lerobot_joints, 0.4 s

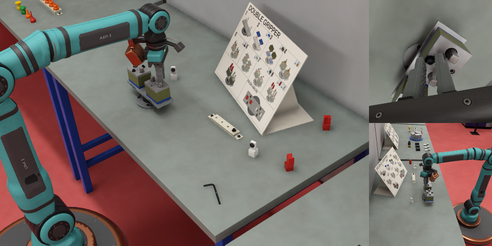R joints -3 -8 105 0 83 -133, 578 22 124, 0 0 -100, -71 -71 0, 15. Base. Camera -164 -1333 1119, 41 67 -62, 82 -57 -8
{"j1.pos": -2.5, "j2.pos": -7.6, "j3.pos": 105.1, "j4.pos": -0.2, "j5.pos": 82.5, "j6.pos": -132.5, "grip.pos": 13, "forward.pos": 0.0, "left.pos": 0.0, "turn_left.pos": 0.0}

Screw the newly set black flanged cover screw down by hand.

{"j1.pos": -2.5, "j2.pos": -7.7, "j3.pos": 105.2, "j4.pos": 0.1, "j5.pos": 82.2, "j6.pos": -79.7, "grip.pos": 0, "forward.pos": 0.1, "left.pos": 0.2, "turn_left.pos": 0.0}
